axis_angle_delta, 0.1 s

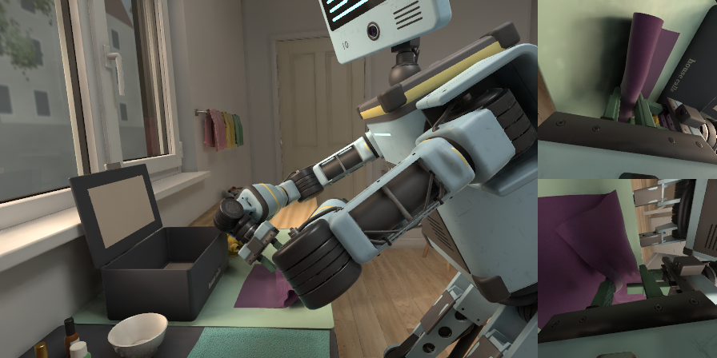R 406 -13 41, -75 17 -64, -65 -1 76, 42. L 388 21 31, 63 -17 -76, 77 0 64, 22. Base. Camera 332 792 389, 13 -98 -14, -99 -13 -5

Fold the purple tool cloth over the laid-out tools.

right position: 0.8 -0.4 1.1; rotation: -0.07 -0.97 -0.22 2.2; gripper: 4.2
left position: 0.0 0.0 -0.1; rotation: 0.38 0.51 -0.78 0.3; gripper: 1.8
